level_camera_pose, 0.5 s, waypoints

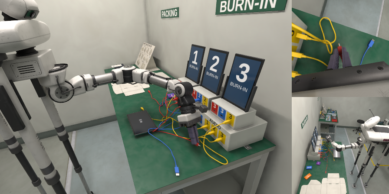R 162 488 521, 13 87 -48, -69 -27 -67, 11. Base. Camera 546, -4 45 89, 100 10 0
R540622380513587452431473433011 B500500500

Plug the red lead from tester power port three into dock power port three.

R544595388545587483491485402000
